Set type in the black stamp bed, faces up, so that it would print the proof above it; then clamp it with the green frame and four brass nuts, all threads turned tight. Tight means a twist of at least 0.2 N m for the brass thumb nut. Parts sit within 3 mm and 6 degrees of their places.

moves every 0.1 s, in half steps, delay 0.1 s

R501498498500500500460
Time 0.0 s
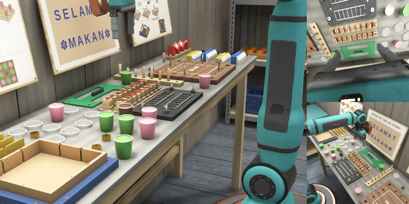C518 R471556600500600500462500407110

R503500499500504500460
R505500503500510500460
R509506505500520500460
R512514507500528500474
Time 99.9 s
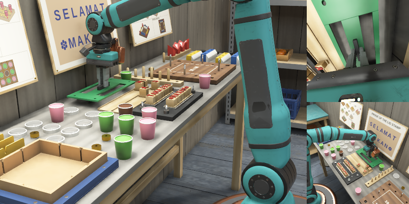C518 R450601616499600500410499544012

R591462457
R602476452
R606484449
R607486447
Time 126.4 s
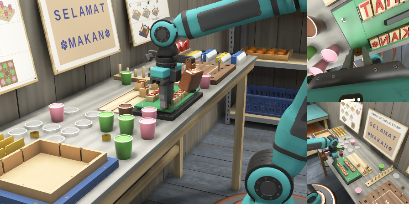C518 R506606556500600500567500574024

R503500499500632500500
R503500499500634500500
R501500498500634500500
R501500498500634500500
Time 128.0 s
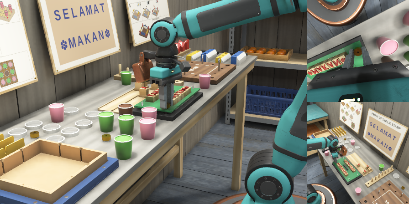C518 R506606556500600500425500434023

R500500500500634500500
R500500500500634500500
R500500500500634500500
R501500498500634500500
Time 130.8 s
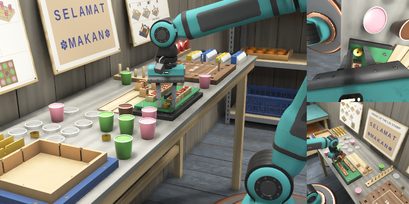C518 R506606556500600500401500484033

R501498498499368502500
R501498498499366502500
R502498501499366502500
R502498501500366500500
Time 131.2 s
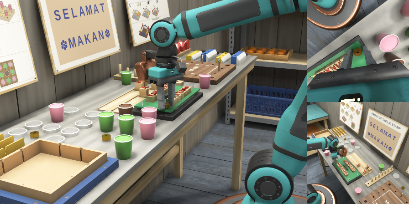C518 R506606556500600499444500417033

R502498501500366500500
R503498499500366500500
R501498498499366502500
R501500498499366502500
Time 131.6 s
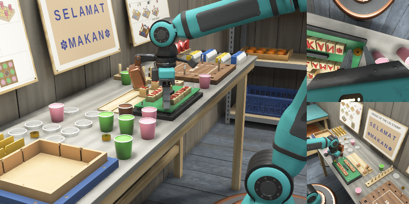C518 R506606556501600500523500403033

R500500500500366500500
R502498501500368500500
R502498501500368500500
R503498499500366500500
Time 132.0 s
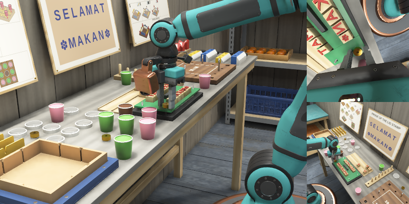C518 R506606556500600500587500450033

R503498499500366500500
R501498498500366500500
R500498500500366500500
R500498500501366498500
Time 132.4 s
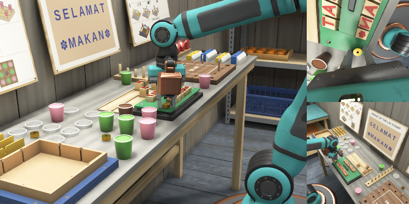C518 R506606556500600500596500529033

R502498501501374498482
R503498499500414500500
R503498499500466500500
R503498499500536500500
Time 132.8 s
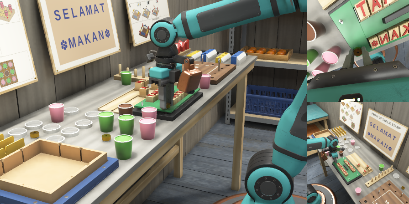C518 R506606556500600500557500582023

R503498499500590500500
R503498499500622500500
R501498498500632500500
R501498498500634500500
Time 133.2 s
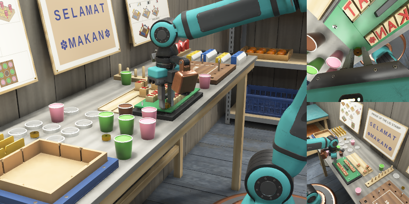C518 R506606556500600500590500543023

R501498498500634500500
R501498498500634500500
R501498498500634500500
R501498498500634500500
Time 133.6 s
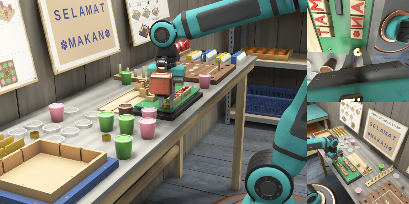C518 R506606556501600500593500463023

R501498498500634500500
R501498498500634500500
R501498498500634500500
R501498498500634500500
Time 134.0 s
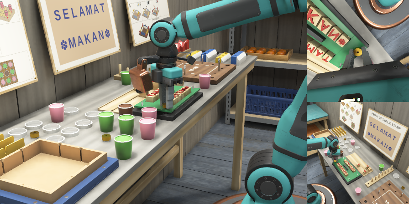C518 R506606556501600500537499407023

R501498498500634500500
R501498498500634500500
R501498498500634500500
R501498498500634500500
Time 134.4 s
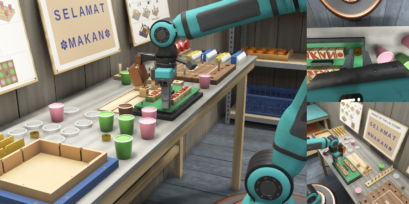C518 R506606556500600499457500410023

R501498498500634500500
R501498498500634500500
R501498498500634500500
R501498498500632500500
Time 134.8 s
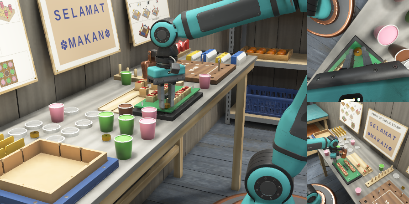C518 R506606556500600499405500470023

R501498498500632500500
R501498498500634500500
R501498498500634500500
R501498498500634500500
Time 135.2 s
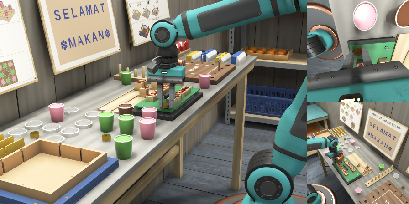C518 R506606556500600500413500549023

R501498498500634500500
R503498499500634500500
R503498499500626500500
R503498499500588500500
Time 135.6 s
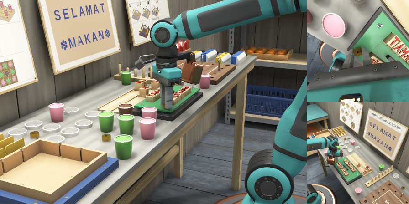C518 R506606556500600500476500597023

R501498498500546500500
hold
hold
hold
